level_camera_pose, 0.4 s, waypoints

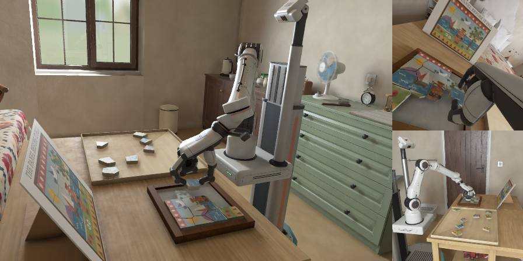R 19 478 933, -4 100 0, -96 -4 -27, 25, tips 24 35 155, 23 99 157, 9 64 89, -14 61 79, -31 59 72. Base. Camera 529, 2 30 96, 100 -7 0
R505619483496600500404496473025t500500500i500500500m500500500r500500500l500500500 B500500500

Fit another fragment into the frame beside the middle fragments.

R507620481497600499404497473009t501511497i502489496l501500500 B500501500
